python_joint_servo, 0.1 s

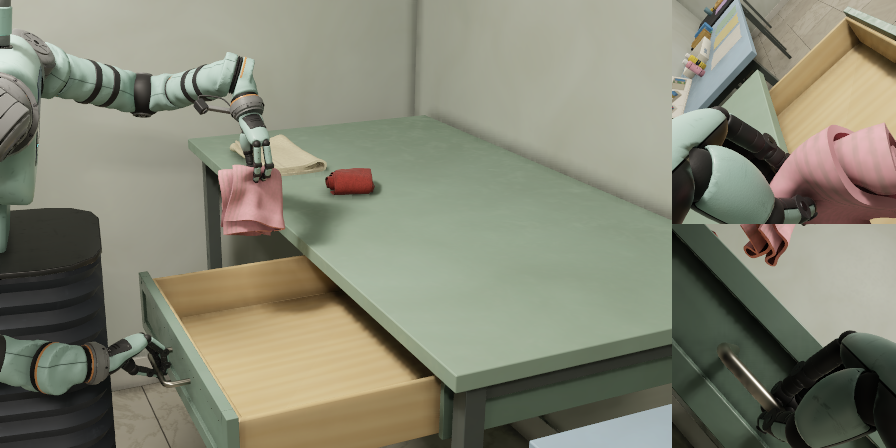R joints -35 22 -21 111 -14 16 10, 259 -174 705, 60 24 -76, 71 29 65, 0, tips 14 34 104, 17 44 105, 4 41 103. L joints 59 48 -41 107 105 -81 9, 478 77 952, 1 -5 -100, -28 96 -5, 8, tips 13 -26 104, 18 -47 105, 3 -47 104. Torso joints 235. Base. Camera 181 -1573 1445, 25 91 -33, 96 -26 0
right.servo_j([-0.612, 0.385, -0.371, 1.941, -0.239, 0.285, 0.172])
right.gripper.move(0.000)
right.move_thumb(0.014, 0.034, 0.104)
right.move_index(0.017, 0.044, 0.105)
right.move_middle(0.004, 0.041, 0.103)
left.servo_j([1.028, 0.842, -0.714, 1.863, 1.832, -1.411, 0.150])
left.gripper.move(0.008)
left.move_thumb(0.013, -0.026, 0.104)
left.move_index(0.018, -0.047, 0.105)
left.move_middle(0.003, -0.047, 0.104)
torso.move(0.235)
base.move(0.000, 0.000, 0.000)

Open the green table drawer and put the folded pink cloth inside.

right.servo_j([-0.616, 0.393, -0.369, 1.951, -0.236, 0.282, 0.176])
right.move_thumb(0.015, 0.063, 0.087)
right.move_index(0.016, 0.022, 0.093)
right.move_middle(0.004, 0.037, 0.101)
left.servo_j([1.101, 0.704, -0.781, 1.755, 1.733, -1.390, 0.193])
left.gripper.move(0.000)
left.move_thumb(0.014, -0.042, 0.099)
left.move_index(0.017, -0.036, 0.101)
left.move_middle(0.003, -0.042, 0.102)
